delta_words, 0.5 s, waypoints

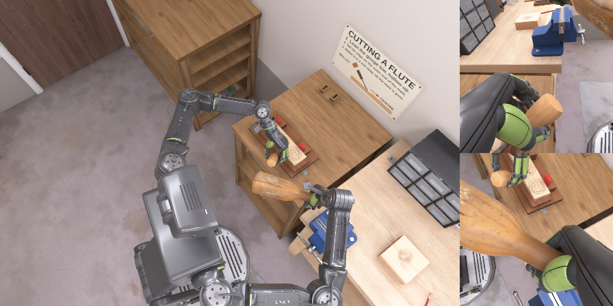R 258 1201 337, -36 89 -28, 27 39 88, 0, tips 13 47 120, 21 46 124, 3 44 121, -12 46 118, -27 53 108. L 155 1295 565, -18 89 -42, -89 4 46, 32, tips 16 -23 124, 22 -70 125, 4 -69 125, -13 -64 122, -27 -66 109. Base. Camera 2278, -2 91 42, 100 2 0

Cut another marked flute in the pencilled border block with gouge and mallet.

R up 2 tipaway 1 tipleft 1t511533480i496466476m502495496l500501500 L down 4 away 2 tipaway 0 close 15t503463486i499522493m501509498r501505498l500500500 B500500500
